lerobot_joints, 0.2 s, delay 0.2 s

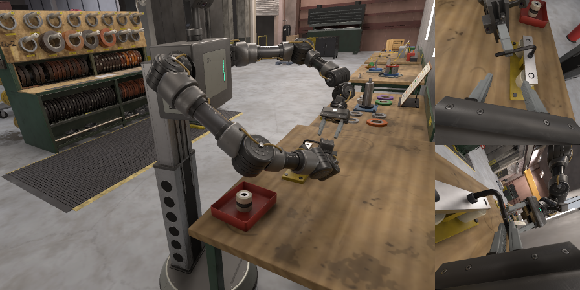R joints 52 13 -76 61 -25 46 139, 548 89 126, -11 99 0, 18 2 98, 8. L joints 92 34 -121 77 -34 46 -140, 565 177 138, -22 -67 -71, -95 31 0, 60. Torso joints 859. Base. Camera 577 -1005 592, -38 83 -40, 92 39 -7
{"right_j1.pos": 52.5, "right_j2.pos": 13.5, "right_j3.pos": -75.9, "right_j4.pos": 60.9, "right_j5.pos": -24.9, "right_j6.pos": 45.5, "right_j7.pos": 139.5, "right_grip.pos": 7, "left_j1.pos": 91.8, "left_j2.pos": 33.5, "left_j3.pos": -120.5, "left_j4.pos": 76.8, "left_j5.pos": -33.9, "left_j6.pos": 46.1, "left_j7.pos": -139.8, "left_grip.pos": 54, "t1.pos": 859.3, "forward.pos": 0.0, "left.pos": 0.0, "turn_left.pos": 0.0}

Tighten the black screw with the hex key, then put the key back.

{"right_j1.pos": 52.1, "right_j2.pos": 14.4, "right_j3.pos": -75.6, "right_j4.pos": 62.8, "right_j5.pos": -23.5, "right_j6.pos": 43.5, "right_j7.pos": 137.2, "right_grip.pos": 0, "left_j1.pos": 91.8, "left_j2.pos": 33.4, "left_j3.pos": -120.6, "left_j4.pos": 76.6, "left_j5.pos": -33.9, "left_j6.pos": 46.3, "left_j7.pos": -139.9, "left_grip.pos": 54, "t1.pos": 859.2, "forward.pos": 0.0, "left.pos": 0.0, "turn_left.pos": 0.0}
